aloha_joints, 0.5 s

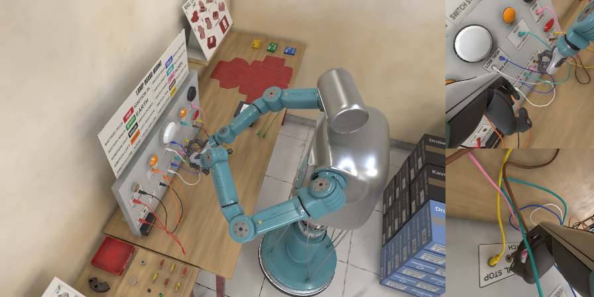R joints 75 14 -103 61 4 -21 -40, 695 -41 101, 100 0 -6, -4 70 -71, 1, tips 18 35 106, 19 56 108, 7 45 63. L joints 60 30 -50 101 41 -82 33, 553 129 194, 1 0 -100, -95 31 -1, 12, tips 18 -28 107, 17 -66 108, 6 -43 74. Torso joints 353. Base. Camera 200 877 1329, 20 -61 -77, -95 -32 0
[1.049, 0.532, -0.878, 1.771, 0.714, -1.432, 0.581, 0.13, 0.018, -0.028, 0.107, 0.017, -0.066, 0.108, 0.006, -0.043, 0.074, 1.301, 0.238, -1.802, 1.069, 0.065, -0.370, -0.702, 0.01, 0.018, 0.035, 0.106, 0.019, 0.056, 0.108, 0.007, 0.045, 0.063, 0.353, 0.000, 0.000, 0.000]

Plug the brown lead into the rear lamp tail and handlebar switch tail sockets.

[1.049, 0.531, -0.878, 1.769, 0.715, -1.431, 0.580, 0.12, 0.018, -0.027, 0.107, 0.017, -0.067, 0.107, 0.006, -0.044, 0.074, 1.308, 0.200, -1.818, 0.973, 0.091, -0.303, -0.710, 0.00, 0.020, 0.054, 0.094, 0.023, 0.037, 0.095, 0.007, 0.045, 0.063, 0.353, 0.000, 0.000, 0.000]
